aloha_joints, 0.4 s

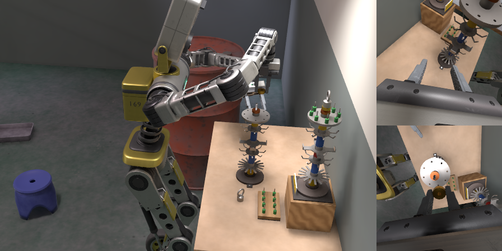R joints 119 13 -87 81 -62 103 -17, 409 -14 429, -1 0 -100, 100 -2 -1, 29. L joints 39 68 -38 125 -86 58 -23, 405 158 247, 28 -67 -68, -92 -39 0, 56. Torso joints 425. Base. Camera 339 -1601 1205, -11 85 -52, 99 14 1
[0.684, 1.181, -0.664, 2.178, -1.496, 1.017, -0.395, 0.51, 2.083, 0.235, -1.526, 1.418, -1.089, 1.802, -0.305, 0.26, 0.425, 0.000, 0.000, 0.000]

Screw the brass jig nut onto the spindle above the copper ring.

[0.688, 1.179, -0.665, 2.180, -1.499, 1.020, -0.390, 0.51, 2.079, 0.215, -1.519, 1.461, -1.089, 1.771, -0.264, 0.00, 0.425, 0.000, 0.000, 0.000]
